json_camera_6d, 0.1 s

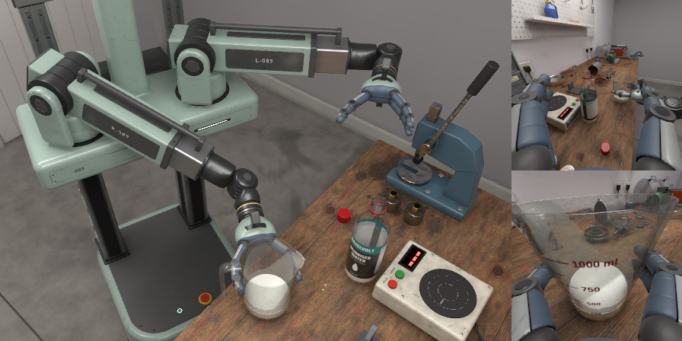R 25 232 1012, 23 81 -53, -97 16 -18, 107, tips 0 -65 145, 12 59 147, -12 58 147. L 262 -107 1059, -29 72 -63, -95 -16 26, 126, tips 0 75 145, 12 -74 147, -12 -74 147. Camera 954, 0 -71 -70
{"right": {"position": [0.025, 0.232, 1.012], "rotation": [0.064, -0.561, -0.825, -0.971, 0.156, -0.182], "gripper": 0.107, "thumb": [0.000, -0.065, 0.145], "index": [0.012, 0.059, 0.147], "middle": [-0.012, 0.058, 0.147]}, "left": {"position": [0.262, -0.107, 1.059], "rotation": [-0.087, -0.675, -0.733, -0.954, -0.156, 0.256], "gripper": 0.126, "thumb": [0.000, 0.075, 0.145], "index": [0.012, -0.074, 0.147], "middle": [-0.012, -0.074, 0.147]}}

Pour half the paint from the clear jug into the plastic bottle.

{"right": {"position": [0.025, 0.235, 1.016], "rotation": [0.065, -0.557, -0.828, -0.971, 0.156, -0.181], "gripper": 0.092, "thumb": [0.000, -0.024, 0.145], "index": [0.012, 0.027, 0.146], "middle": [-0.012, 0.027, 0.146]}, "left": {"position": [0.262, -0.107, 1.060], "rotation": [-0.087, -0.675, -0.733, -0.954, -0.156, 0.256], "gripper": 0.126, "thumb": [0.000, 0.075, 0.145], "index": [0.012, -0.074, 0.147], "middle": [-0.012, -0.074, 0.147]}}
